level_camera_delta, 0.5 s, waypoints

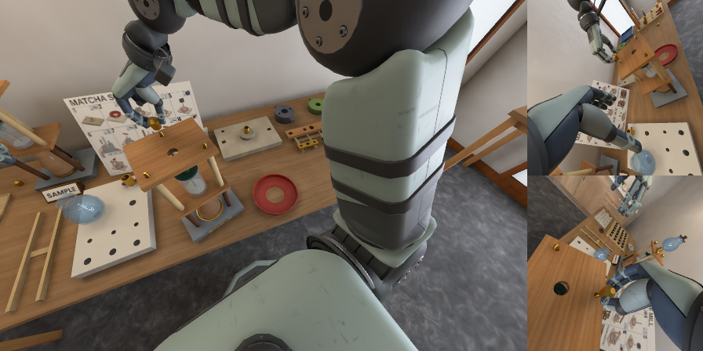R -231 248 296, 2 100 0, -99 2 -13, 16, tips 12 24 104, 20 54 105, 5 52 105, -8 36 47. L -417 210 129, 0 100 0, -50 1 -87, 79, tips 12 7 104, 18 -85 105, 4 -85 106, -10 -85 103. Base. Head -32 57. Camera 629, 0 84 54, 100 0 0

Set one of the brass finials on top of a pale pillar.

R500517500499501499485t502510497i499493498m500496499r500500500 L500500500500499500501t500499500i500500500m500500500 B500500500 E501500
